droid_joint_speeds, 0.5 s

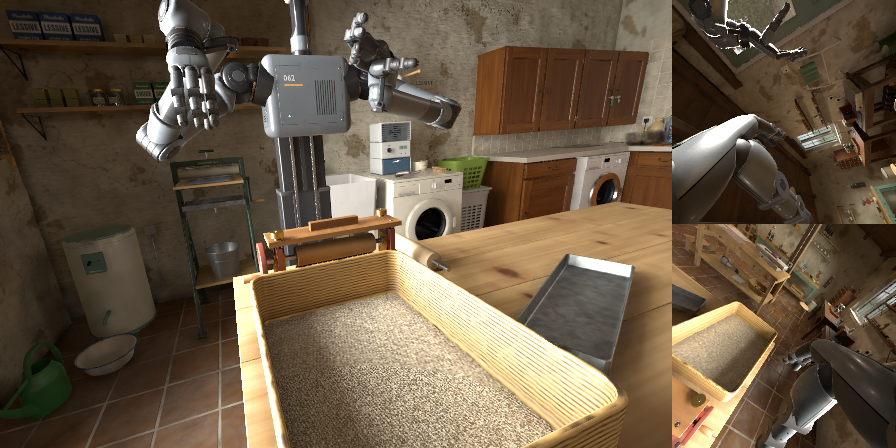R joints 15 54 3 131 48 -97 34, 520 -314 1204, 0 0 -100, 100 0 0, 96, tips 17 -13 122, 29 106 123, 6 107 125, -18 107 121. L joints 40 52 -50 125 -23 -36 10, 593 15 1306, 99 2 -10, -5 96 -28, 96, tips 17 13 122, 29 -106 123, 6 -107 125, -18 -107 121. Torso joints 797. Base. Camera 1149 -296 1163, -91 31 -28, 34 94 -6

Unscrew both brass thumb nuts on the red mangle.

[0.00, 0.00, 0.00, 0.00, 0.00, 0.00, 0.00, 0.00, 0.000, 0.000, 0.000, 0.000, 0.000, 0.000, 0.000, 0.000, 0.000, 0.000, 0.000, 0.000, -0.36, -0.12, 0.07, 0.24, 0.90, -0.95, 0.84, 0.00, 0.000, 0.000, 0.000, 0.000, 0.000, 0.000, 0.000, 0.000, 0.000, 0.000, 0.000, 0.000, -0.001, 0.000, 0.000, 0.000]
